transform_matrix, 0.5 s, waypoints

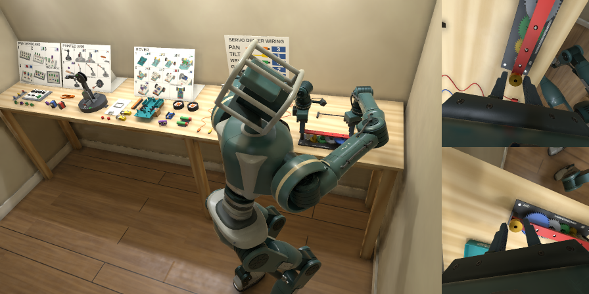R 545 44 78, -1 0 -100, -96 27 1, 33. L 392 218 76, 0 0 -100, -67 -74 0, 33. Base. Camera -378 -743 1067, 26 71 -66, 88 -45 -14
right matrix: -0.266 -0.964 -0.009 0.545 -0.964 0.266 -0.004 0.044 0.006 0.007 -1.000 0.078; gripper: 0.033
left matrix: 0.740 -0.672 0.002 0.392 -0.672 -0.740 0.004 0.218 -0.002 -0.004 -1.000 0.076; gripper: 0.033
base: 0.000 0.000 0.000

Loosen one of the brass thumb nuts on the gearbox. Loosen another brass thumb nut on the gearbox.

right matrix: -0.280 -0.960 -0.009 0.545 -0.960 0.280 -0.006 0.043 0.008 0.007 -1.000 0.077; gripper: 0.016
left matrix: 0.734 -0.679 0.001 0.392 -0.679 -0.734 0.004 0.218 -0.002 -0.004 -1.000 0.076; gripper: 0.016
